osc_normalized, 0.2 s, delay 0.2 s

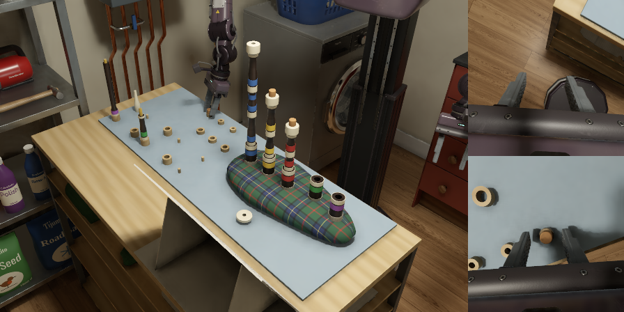R 314 -447 39, 26 -14 -95, -49 -87 -1, 45. L 259 351 141, 34 6 -94, 18 -98 0, 56. Base. Camera 1388 502 903, -63 -49 -60, -61 79 0

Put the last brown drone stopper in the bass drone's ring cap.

[-0.001, 0.002, 0.003, 0.000, 0.000, 0.000, 1.00, 0.000, 0.000, 0.000, 0.000, 0.000, 0.000, -0.02, 0.000, 0.000, 0.000]
